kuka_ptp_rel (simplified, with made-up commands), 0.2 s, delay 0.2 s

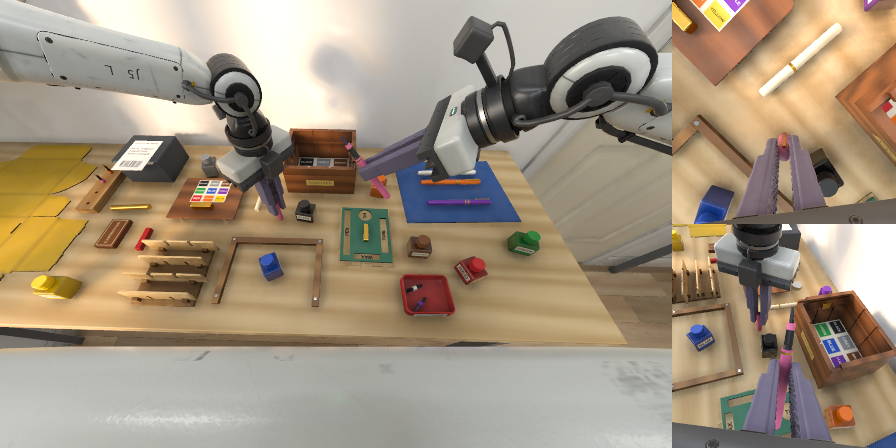R joints 87 57 -77 125 -88 54 4, 441 -59 182, 30 64 -71, 90 -43 0, 12. L joints 114 28 -124 99 -71 66 115, 464 137 48, 0 0 -100, 81 -59 0, 13. Torso joints 296. Base. Head 0 56. Camera 141 0 453, 56 0 -83, 0 -100 0

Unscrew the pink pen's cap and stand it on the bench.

R: GRIP(0.2)
L: PTP_REL {A1 0.00, A2 -0.01, A3 -0.02, A4 0.02, A5 -0.05, A6 -0.02, A7 -0.02}
L: GRIP(25.7)
